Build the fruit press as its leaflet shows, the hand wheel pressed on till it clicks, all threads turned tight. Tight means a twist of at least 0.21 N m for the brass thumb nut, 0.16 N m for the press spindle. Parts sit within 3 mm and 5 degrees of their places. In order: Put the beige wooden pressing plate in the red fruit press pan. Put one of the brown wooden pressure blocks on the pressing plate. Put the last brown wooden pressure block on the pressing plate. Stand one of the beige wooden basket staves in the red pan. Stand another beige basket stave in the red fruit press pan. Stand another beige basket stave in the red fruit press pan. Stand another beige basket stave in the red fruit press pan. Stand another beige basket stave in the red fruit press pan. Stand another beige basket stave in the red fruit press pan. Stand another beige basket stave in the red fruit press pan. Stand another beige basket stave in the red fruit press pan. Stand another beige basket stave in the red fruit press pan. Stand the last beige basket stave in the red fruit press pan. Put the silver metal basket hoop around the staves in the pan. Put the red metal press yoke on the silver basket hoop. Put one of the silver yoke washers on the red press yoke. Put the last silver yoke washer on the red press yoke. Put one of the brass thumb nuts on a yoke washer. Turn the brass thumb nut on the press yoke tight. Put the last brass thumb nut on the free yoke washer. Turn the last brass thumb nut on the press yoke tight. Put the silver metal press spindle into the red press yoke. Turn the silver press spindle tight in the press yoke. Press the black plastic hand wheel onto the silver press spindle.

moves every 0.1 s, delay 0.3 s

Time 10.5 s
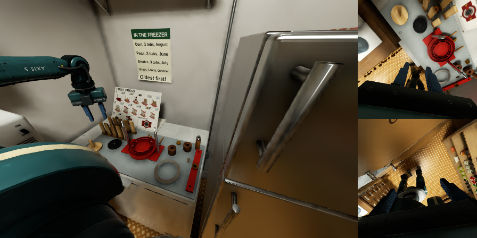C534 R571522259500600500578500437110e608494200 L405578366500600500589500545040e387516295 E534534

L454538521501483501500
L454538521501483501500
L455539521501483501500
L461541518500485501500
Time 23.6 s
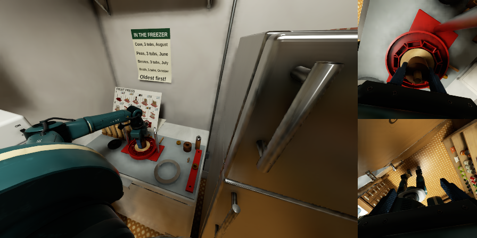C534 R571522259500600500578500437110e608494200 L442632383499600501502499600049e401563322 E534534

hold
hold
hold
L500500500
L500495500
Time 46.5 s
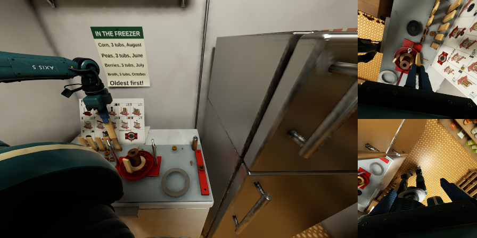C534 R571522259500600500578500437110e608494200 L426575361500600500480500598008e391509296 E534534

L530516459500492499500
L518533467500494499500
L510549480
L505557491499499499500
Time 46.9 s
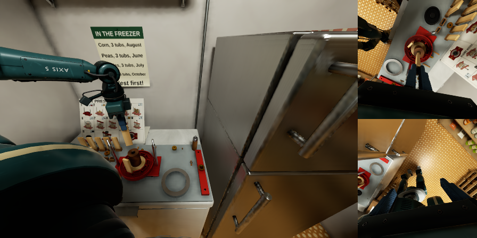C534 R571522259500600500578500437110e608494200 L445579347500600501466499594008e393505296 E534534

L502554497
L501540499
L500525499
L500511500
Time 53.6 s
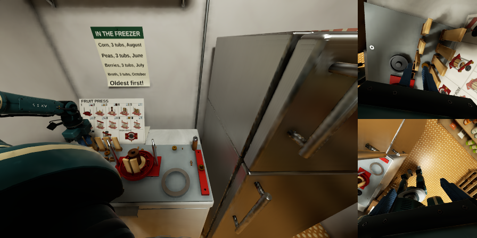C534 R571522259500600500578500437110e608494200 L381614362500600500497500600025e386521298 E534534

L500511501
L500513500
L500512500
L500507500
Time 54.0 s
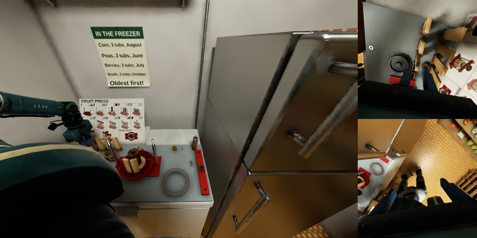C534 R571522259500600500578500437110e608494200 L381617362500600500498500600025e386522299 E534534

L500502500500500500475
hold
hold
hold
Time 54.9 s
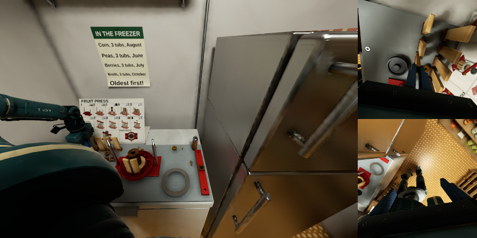C534 R571522259500600500578500437110e608494200 L381620362499600500498500600008e386524300 E534534

L501469499500501500500
L503463496500502500500
L512474485500508500500
L522489475500515500500e499484478
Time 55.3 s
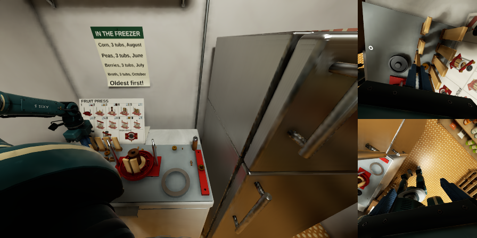C534 R571522259500600500578500437110e608494200 L381612362499600500498500600008e387520297 E534534

L533497465500522500500
L541499460499527499500
L550500466499530499500
L557501477500531500500
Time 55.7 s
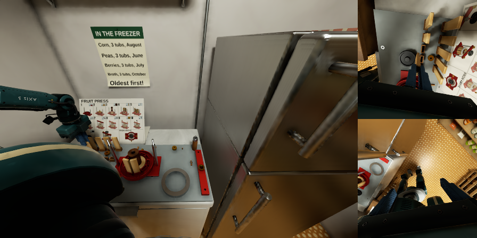C534 R571522259500600500578500437110e608494200 L388604354499600501515499599008e386513290 E534534

L560501492500530500500
L560501504499528499500
L549501508499523499500
L536502506500516500500
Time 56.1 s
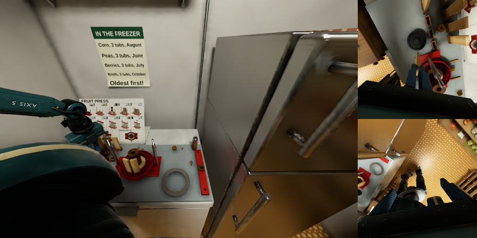C534 R571522259500600500578500437110e608494200 L415604342499600501561500579008e388508286 E534534

L520507503500508500500
L507512501500503499500
L501509501
hold
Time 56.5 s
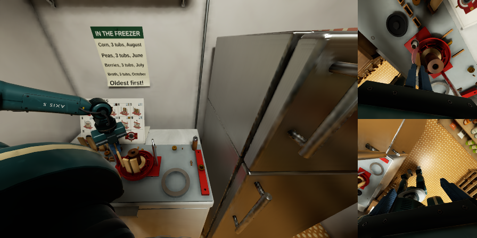C534 R571522259500600500578500437110e608494200 L431606345499600500579501561008e388515296 E534534

hold
hold
L499502500
L499504500500500501500
L500505500
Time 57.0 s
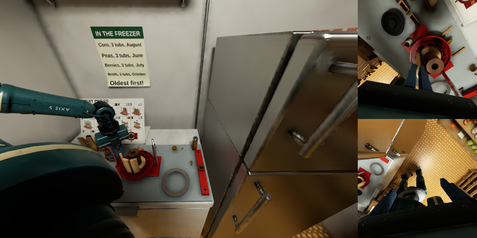C534 R571522259500600500578500437110e608494200 L431608345500600500580500560008e388516297 E534534

L501506500
L500509500
L500511500
L500509500
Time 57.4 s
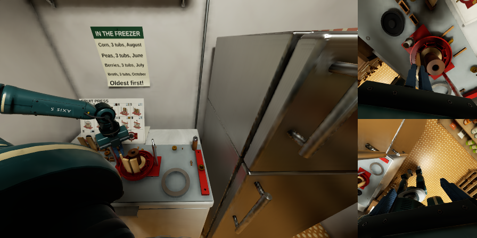C534 R571522259500600500578500437110e608494200 L431610345499600500580501560008e388517298 E534534

L500506500
L500503500
hold
hold
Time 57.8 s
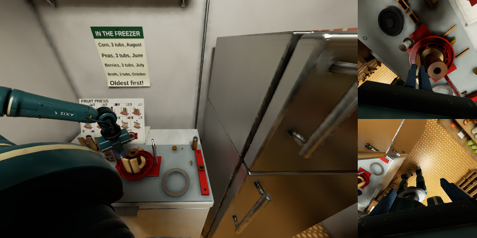C534 R571522259500600500578500437110e608494200 L431614345499600500580501560008e388518300 E534534

L500500500500500500510
L500500500500500500506
hold
hold
L500495500
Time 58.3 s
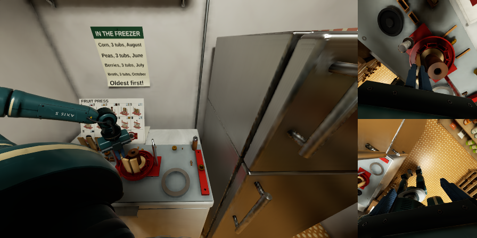C534 R571522259500600500578500437110e608494200 L431615345499600500580501560014e388519300 E534534

L500485500
L494477498501498500511
L484475493500494500500
L470482489500489500500
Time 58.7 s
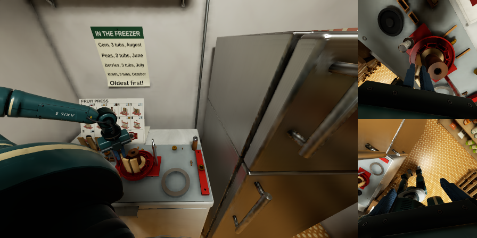C534 R571522259500600500578500437110e608494200 L431613345499600500580501560014e388517299 E534534

L454493488500483500500e498481466
L443500494500478500500
L438502504500475500500
L439501517500474500500
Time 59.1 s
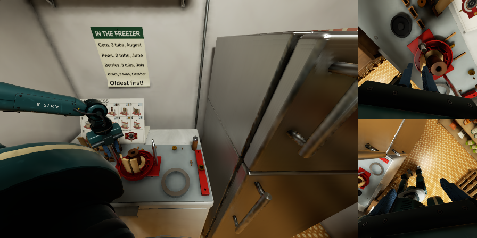C534 R571522259500600500578500437110e608494200 L421604342499600501572500570025e388508286 E534534

L443501528500474500500
L446502534500474500500
L447502536500474500500
L453505532500477501500
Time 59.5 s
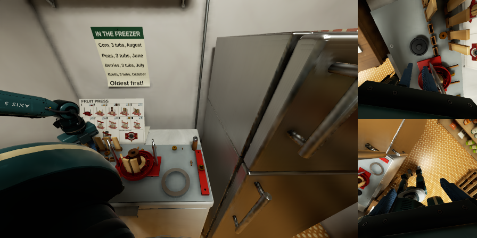C534 R571522259500600500578500437110e608494200 L398605344500600501545499589025e387508282 E534534

L465512525500483501500
L479519516500489501500
L491523507
L498518502
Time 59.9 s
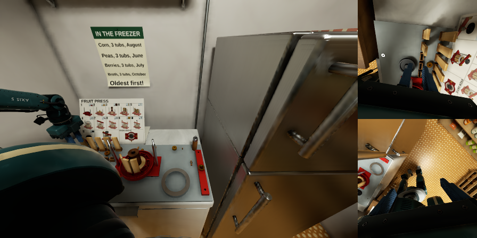C534 R571522259500600500578500437110e608494200 L375606358500600501508499600025e386516292 E534534

L500508501
hold
L501500500500500500500
L501500500
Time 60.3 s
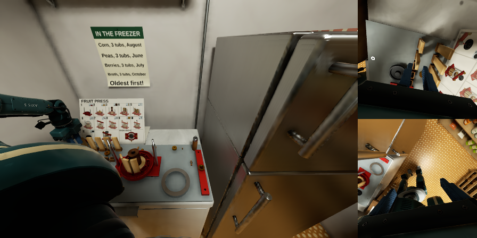C534 R571522259500600500578500437110e608494200 L369614362499600500498500600025e386523298 E534534

hold
L500501500
L500505500
L500510500
L500513500
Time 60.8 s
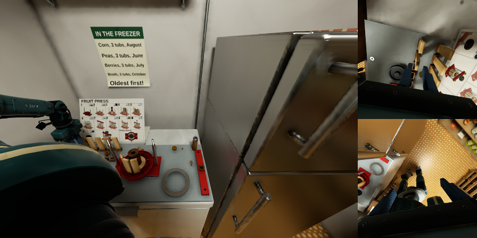C534 R571522259500600500578500437110e608494200 L369614362499600500498500600025e386523298 E534534

L501512500500499500500
L500507500
L500502500500500500475
hold
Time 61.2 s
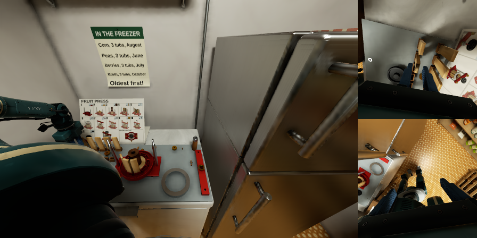C534 R571522259500600500578500437110e608494200 L369618362499600500498500600025e386525299 E534534

hold
hold
hold
hold
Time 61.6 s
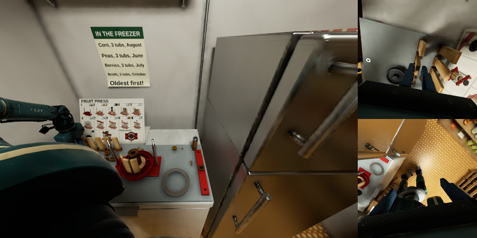C534 R571522259500600500578500437110e608494200 L369620362499600500498500600015e386526300 E534534

L500499500
L500491500
L500480500
L500463500
L501448500
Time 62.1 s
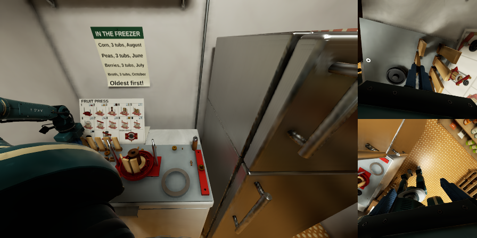C534 R571522259500600500578500437110e608494200 L369619362499600500498500600008e386525299 E534534

L507442500500498500500
L516446500499495499500e503480485
L532459501499490499500e504483490
L547473502500486500500
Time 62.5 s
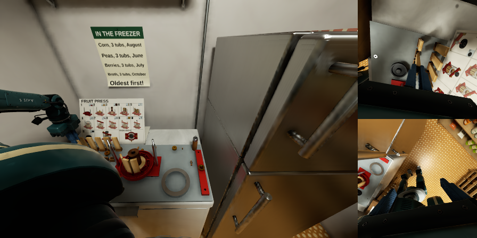C534 R571522259500600500578500437110e608494200 L370601362499600501497499600008e386516293 E534534

L556487502500483500500
L560496502500482499500
L562500503500481499500
L561501502500481500500
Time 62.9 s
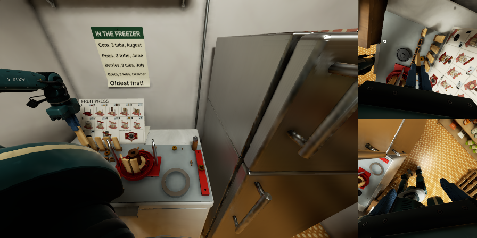C534 R571522259500600500578500437110e608494200 L383586363499600500484500599008e388510291 E534534

L561501499500481499500
L561500495501481499500
L560500488500481499500e516487512
L557500481500481499500
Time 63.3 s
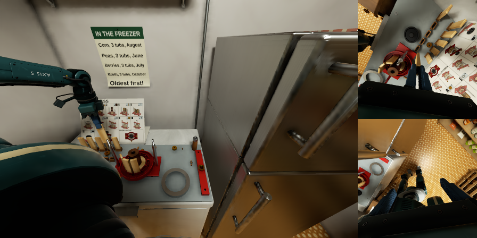C534 R571522259500600500578500437110e608494200 L413584364499600500454499589008e394505297 E534534

L553502473500481499500
L547506467500483499500
L536521470500487499500
L526535478500490499500
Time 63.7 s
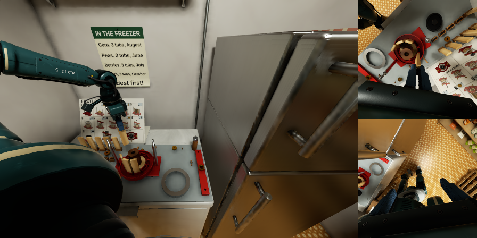C534 R571522259500600500578500437110e608494200 L439584357499600501431499572008e401498301 E534534

L515543487500494499500
L506543495500497500500
L501533499
L500520500
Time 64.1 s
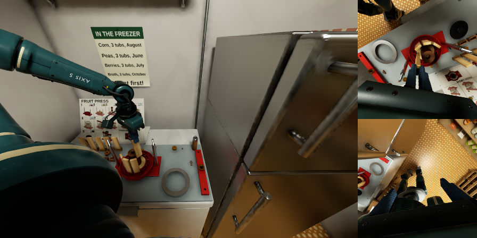C534 R571522259500600500578500437110e608494200 L453593347499600501420499560008e407496306 E534534

L500508500
hold
hold
hold
